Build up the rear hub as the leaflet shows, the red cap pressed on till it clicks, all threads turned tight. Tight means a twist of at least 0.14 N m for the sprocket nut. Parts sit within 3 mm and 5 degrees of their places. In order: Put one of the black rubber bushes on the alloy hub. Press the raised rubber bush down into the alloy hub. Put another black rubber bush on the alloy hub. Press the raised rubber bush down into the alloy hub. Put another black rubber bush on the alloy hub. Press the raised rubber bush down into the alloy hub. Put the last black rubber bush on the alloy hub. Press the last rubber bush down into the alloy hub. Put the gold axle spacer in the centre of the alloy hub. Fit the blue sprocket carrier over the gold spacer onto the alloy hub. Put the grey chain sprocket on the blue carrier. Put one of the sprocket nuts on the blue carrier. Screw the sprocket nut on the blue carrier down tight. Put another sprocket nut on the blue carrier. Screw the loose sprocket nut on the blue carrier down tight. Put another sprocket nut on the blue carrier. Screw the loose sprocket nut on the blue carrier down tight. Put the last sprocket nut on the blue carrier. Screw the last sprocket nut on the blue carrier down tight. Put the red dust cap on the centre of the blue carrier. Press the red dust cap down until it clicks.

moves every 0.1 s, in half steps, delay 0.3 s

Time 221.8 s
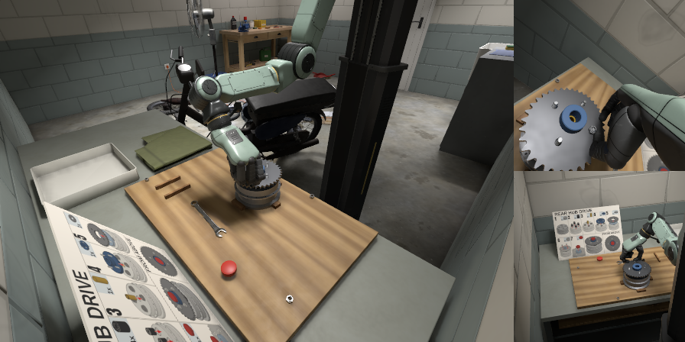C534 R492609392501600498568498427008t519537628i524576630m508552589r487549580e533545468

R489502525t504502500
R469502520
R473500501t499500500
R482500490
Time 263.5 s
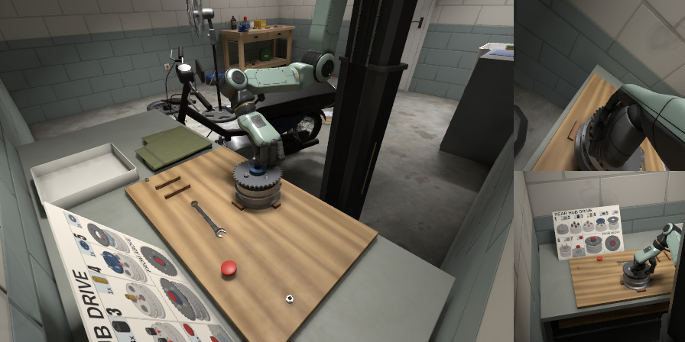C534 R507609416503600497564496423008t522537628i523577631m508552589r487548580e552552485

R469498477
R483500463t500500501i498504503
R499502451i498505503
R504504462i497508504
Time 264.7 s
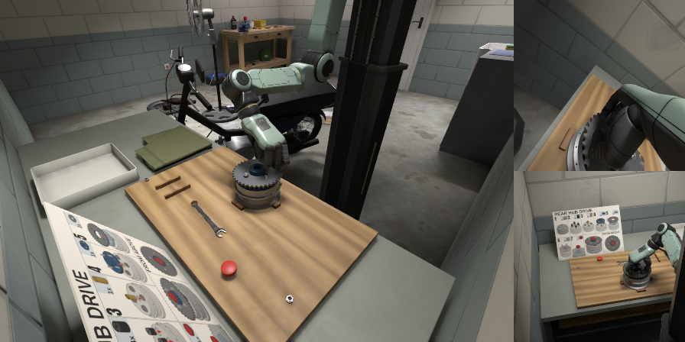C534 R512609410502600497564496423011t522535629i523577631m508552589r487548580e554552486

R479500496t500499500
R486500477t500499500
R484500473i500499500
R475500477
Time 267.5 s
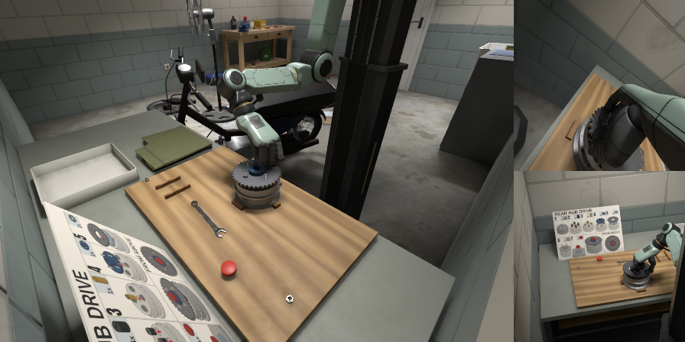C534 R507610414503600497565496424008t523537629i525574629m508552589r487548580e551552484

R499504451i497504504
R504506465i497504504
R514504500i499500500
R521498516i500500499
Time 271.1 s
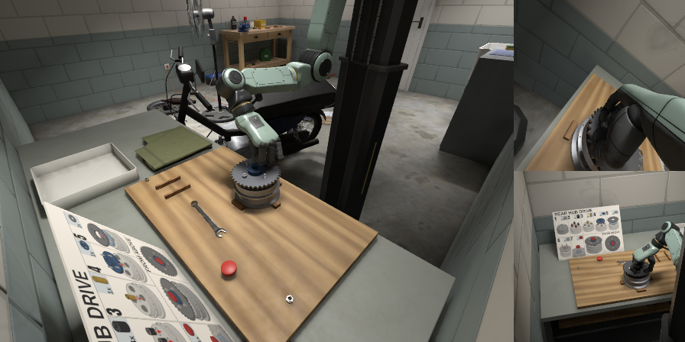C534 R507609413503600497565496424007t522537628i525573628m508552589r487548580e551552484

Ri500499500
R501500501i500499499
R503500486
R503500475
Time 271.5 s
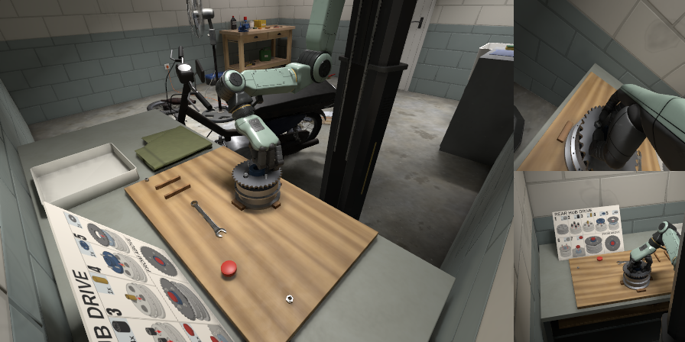C534 R506609410502600497564496423010t522537629i523578632m508552589r487548580e550552483

R511500489
R523498509
R534500511
R537500509t503503499
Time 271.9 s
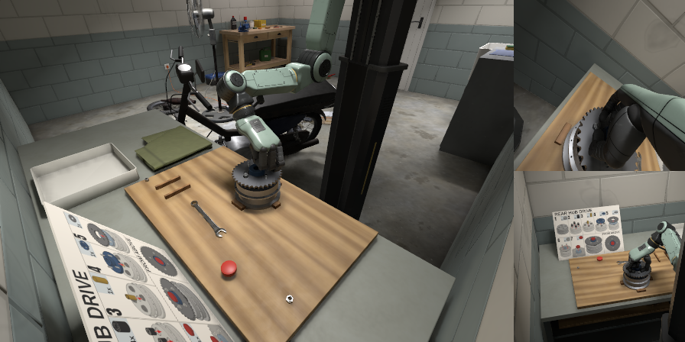C534 R507609407502600497564496423010t522536629i523577631m508552589r487548580e550551482

R504502530
R469502545
R463500525
R477500494
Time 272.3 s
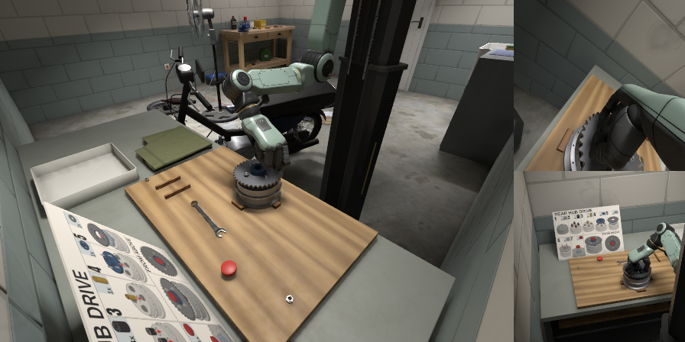C534 R512609410502600497564496423011t522534630i523577631m508552589r487548580e554552486

R482500479t499499500
R482500476i500498500
R476498479
R479500487i500497499
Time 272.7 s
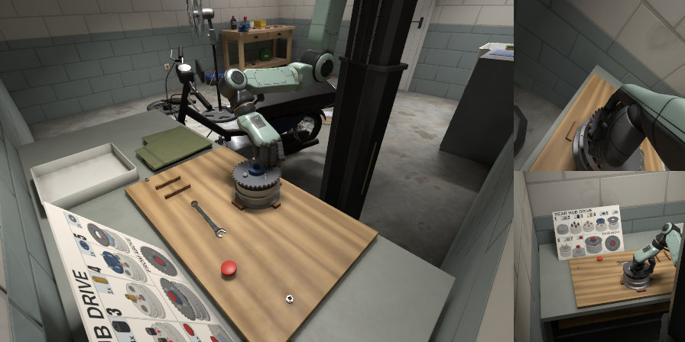C534 R507610414503600497564496424009t523537629i524577631m508552589r487548580e551552484

R501500482i500497499
R527500473i500499499
R530498484
R521500504i500501500
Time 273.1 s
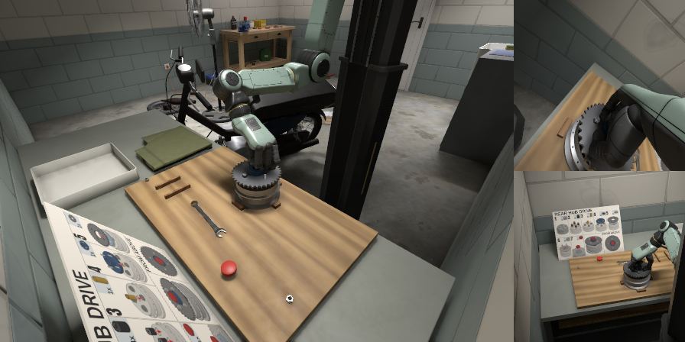C534 R503609410502600497564496423009t522536629i523576631m508552589r487548580e548551481

R518502513t501502499
R524502510
R530502504t503502499
R528502503
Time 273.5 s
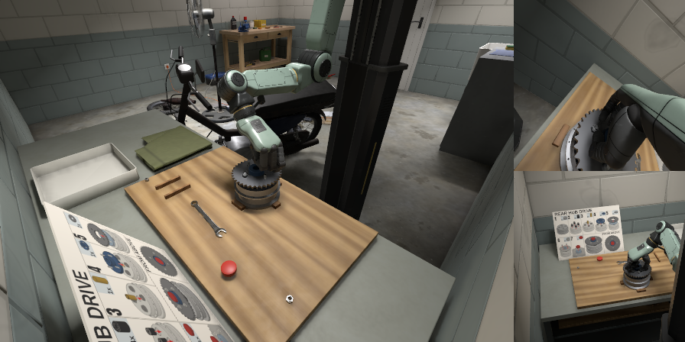C534 R508609408502600497564497423010t520535629i524576630m508552589r487548580e551552483

R497502525t502504498
R462500547
R460500528t499500500
R477500494t499499501
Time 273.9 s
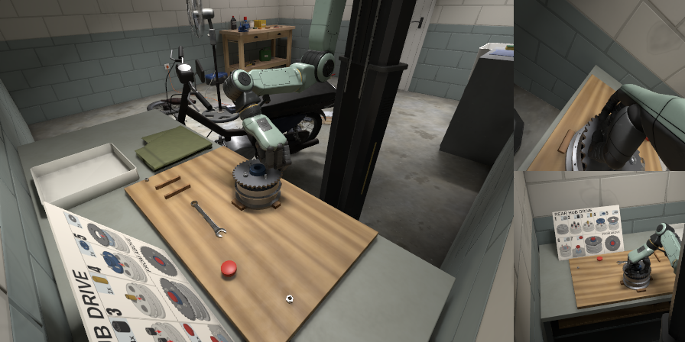C534 R512609409502600497564496423010t523535629i524576630m508552589r487548580e554552485

R486500477
R483500475
R473500476
R468500476i498504503
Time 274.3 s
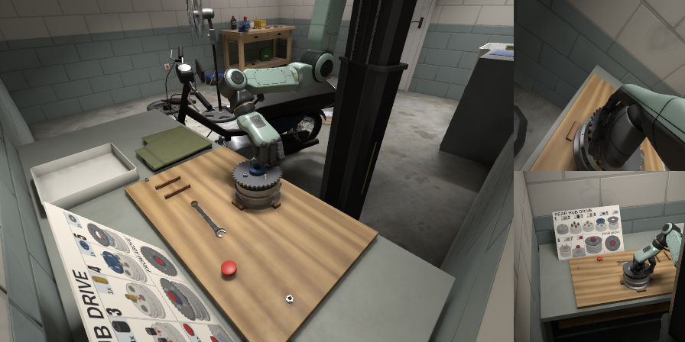C534 R507609414503600497564496424008t522537628i524575629m508552589r487548580e551552484

R482502465i497505504
R499504451i497506505
R501506462i496509506
R503504486
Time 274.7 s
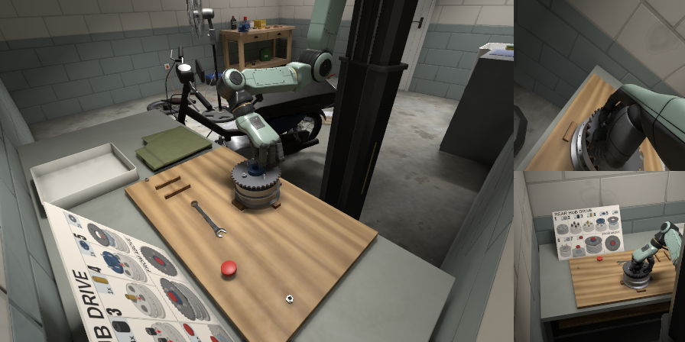C534 R507609412503600497565496424006t522537628i525572627m508552589r487548580e550551483

R517502509i500500499
R525500514i500499499
R534500509
R528500503t502502499
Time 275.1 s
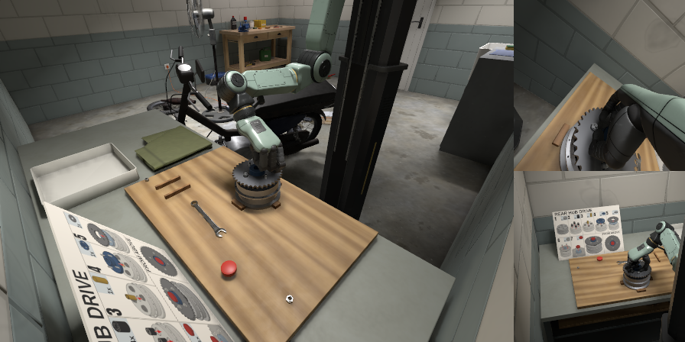C534 R507609407502600497564496423010t521536629i523578632m508552589r487548580e551552483

R494504523
R459502544
R460500528
R480498497
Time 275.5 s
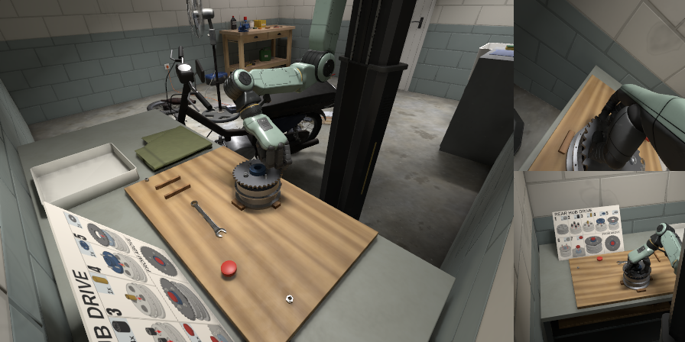C534 R512609410502600497564496423010t522536629i523577631m508552589r487548580e554552486

R487500479i501497499
R484500476
R479500482
R482500490i500497499
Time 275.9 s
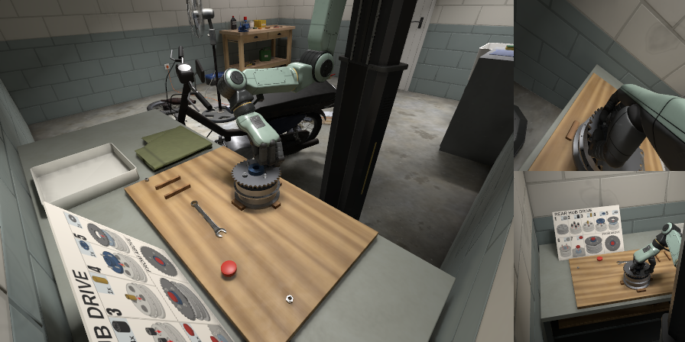C534 R507609414503600497564496423010t523537628i523579631m508552589r487548580e551552484

R504498496
R527498496i499500500
R525500494i500501500
hold
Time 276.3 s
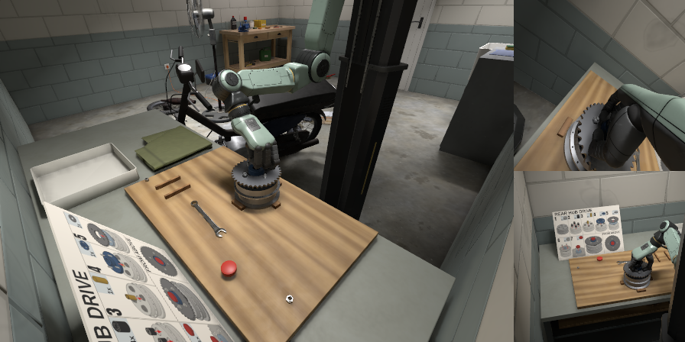C534 R503609410503600497564496423008t523537628i524575630m508552589r487548580e548551482

hold
hold
hold
hold
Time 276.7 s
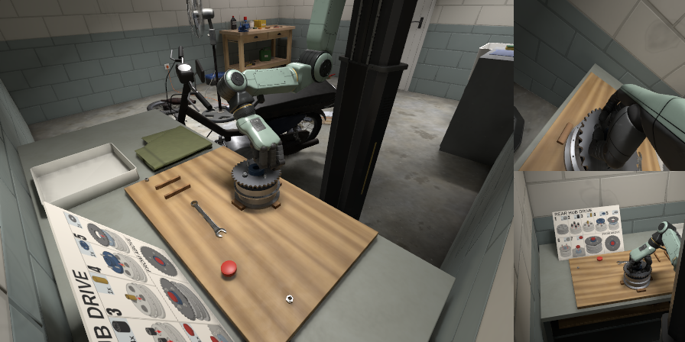C534 R507609409502600497564496423008t523537628i524576630m508552589r487548580e550552483

R503500506500488500500
R503502508500474500500
R500502506500470500500
R500500500500470500500
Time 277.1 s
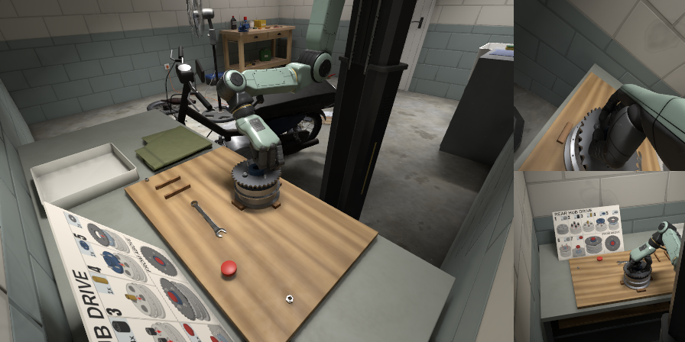C534 R507609410502600497565496424008t523537628i524576630m508552589r487548580e550551483

R500498500500470500500
R501500501501470501500
R500500500501470501500
R501500499501474499500
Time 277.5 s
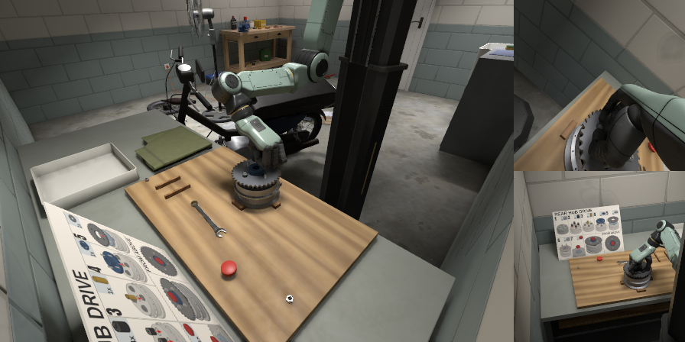C534 R507610410503600497580496441008t523537628i524576630m508552589r487548580e545550478

R500500500501484499500
R500500500500494500500
hold
hold
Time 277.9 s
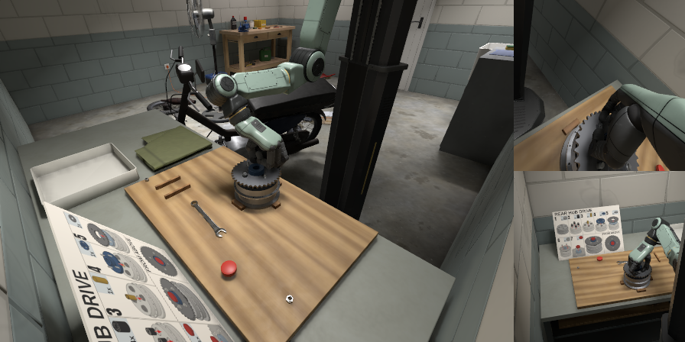C534 R507610411503600498591497458008t523537628i524576630m508552589r487548580e541549474

Rt500501500i500499500
Rt499504500i500496500
hold
Rt500503500i501495500
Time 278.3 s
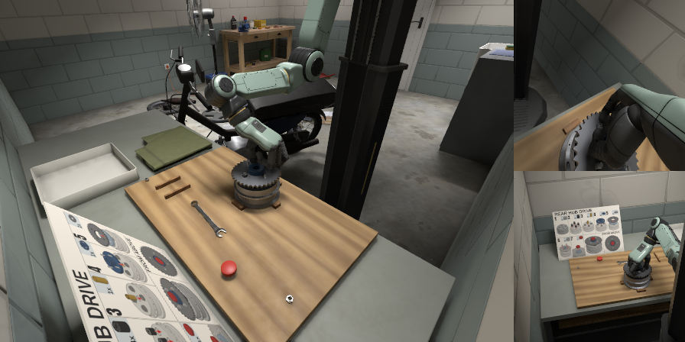C534 R507610411503600498591497459008t523537628i524576630m508552589r487548580e541549474

Rt500502500i500495500
Rt500502500
Rt500503500i500501500
Rt501502498i501496498
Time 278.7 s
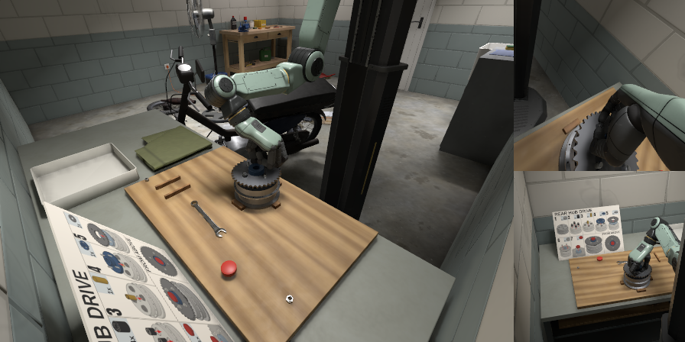C534 R507610411503600498591497459002t522541628i524571630m508552589r487548580e541549474

Rt502512494i503487493m500500497r500501497
Rt503521488i504478487m500500496r500500496
R501500501500502500500t504524485i505477484
R501500501500514500500t504525485i504476484m500500496r500500497
R500500500500528500500t505524486i504477485m500500496r500500497
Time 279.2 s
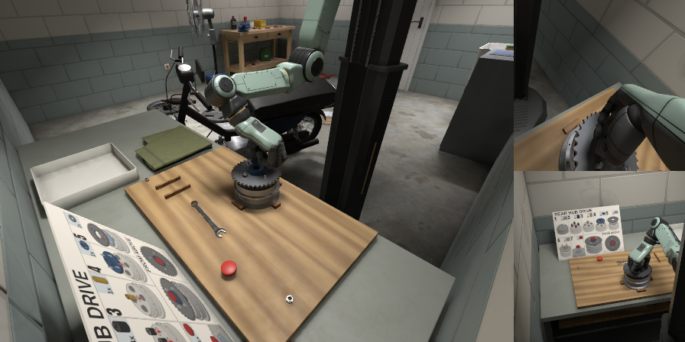C534 R507610410503600498591497459000t522542628i526569630m508552588r487549578e541549474

R500500500500534500500m500500496r500500497
R500500500500536500500t505526484i505475483m500500496r500500497
R499502499499536499500t506525485i505477484m500500496r500501497
R499502499499536499500t506525484r500501497
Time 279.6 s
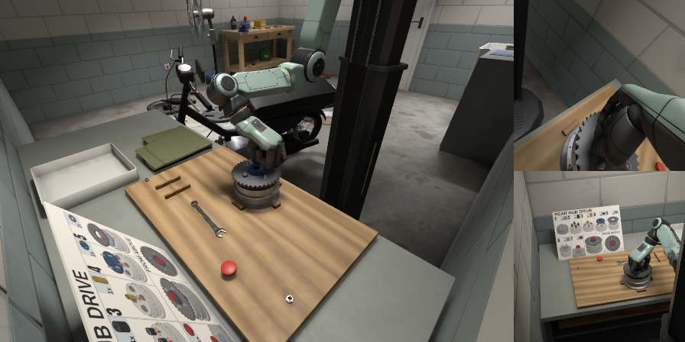C534 R507609411503600498585497447000t521542629i525569631m508553582r487549574e545550478

R499502499500536500500t506526483i505476483m500501497r500501497
R499502499500536500500r500501497
R499502499499534501500m500501498
R497502500499534501500
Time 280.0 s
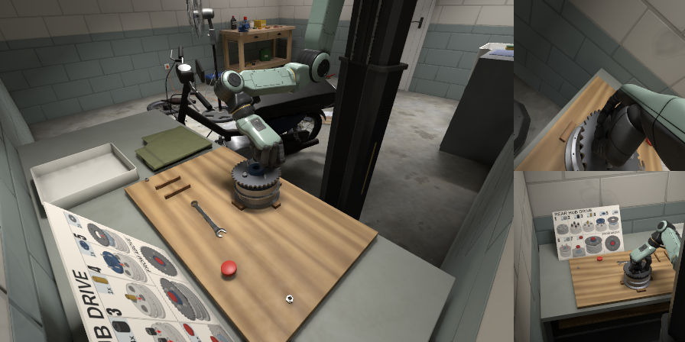C534 R507609411503600497567496426000t520542629i525568631m508553578r487549570e551552483

R497502500500536500500t507526483r499502499
R497500500500536500500
R497500500500536500500
R497500500500536500500
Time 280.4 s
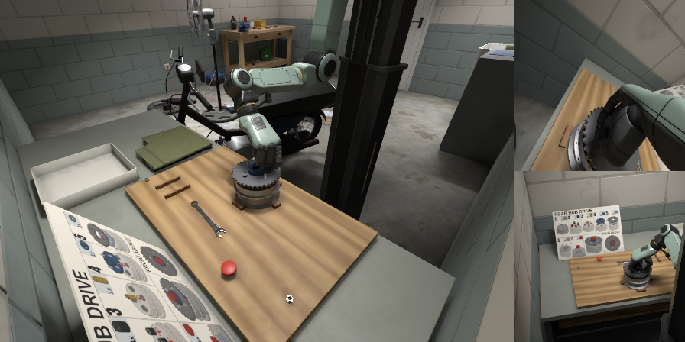C534 R507609411502600496545496411000t520542629i525568631m508554576r487550568e558553489

R497500500499534501500
R497500500499532501500
R497500500500520500500
R497500500500508500500
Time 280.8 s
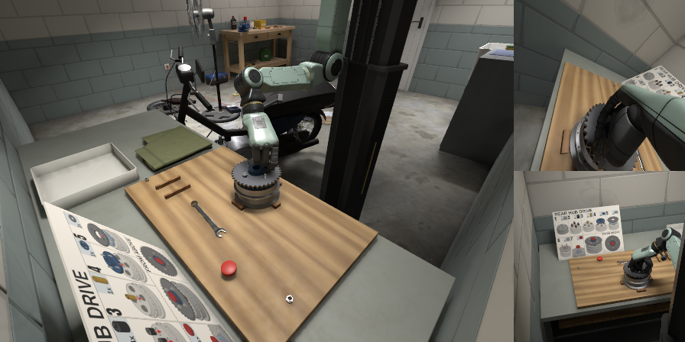C534 R507609411501600496519496402000t520542629i525568631m508554576r486552567e565553494

hold
hold
Rt504514493i502487493
Rt499500500i500499500
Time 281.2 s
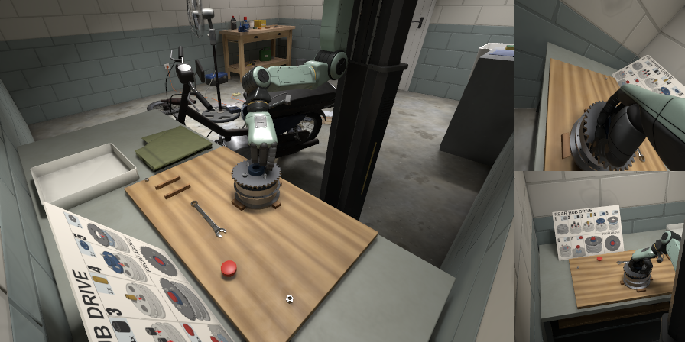C534 R507609411501600496507496400000t519542629i525568631m508554576r486552567e567553496

Rt500499500i500501500
hold
R500502500t500498500i500502500
Ri500502500
Rt501494500i500505500m500500501r500500501
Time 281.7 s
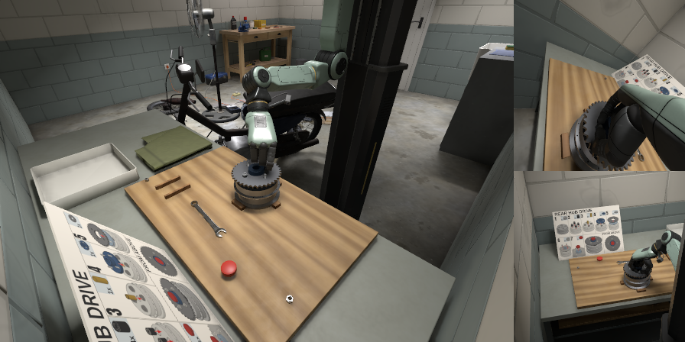C534 R507609411500600496507496400001t519541629i525569631m508554576r486552567e567553496

Rt502494500i499507499m500499506r500498505
Rt502496500m500498509r501497508
Rt502499500m500498509r501497508
Rm500500507r500499506
